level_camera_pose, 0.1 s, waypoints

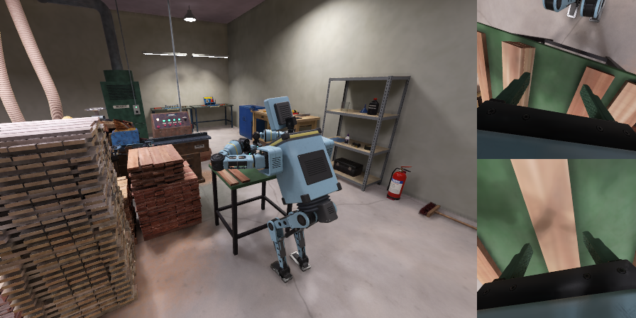R 166 683 1847, 1 100 -1, -87 0 -49, 90. L 109 630 1541, 35 92 19, -80 40 -44, 90. Base. Camera 786, 0 36 93, 100 1 0
R541671712501600499413500451090 L527657635535592519420540456090 B500500500

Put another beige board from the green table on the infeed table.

R541671712500600499413500452090
